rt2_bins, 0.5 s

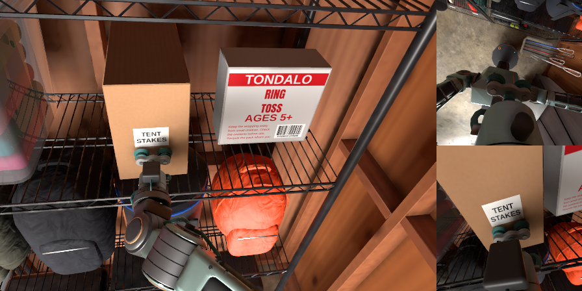R 620 -316 86, 100 -3 5, -3 -100 -1, 40. L 319 -4 235, 0 0 -100, 0 -100 0, 40. Camera 154 -336 544, 71 -18 -68, -16 -98 10

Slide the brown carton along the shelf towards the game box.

0 64 127 128 128 128 128 0 128 128 128 128 128 128 0
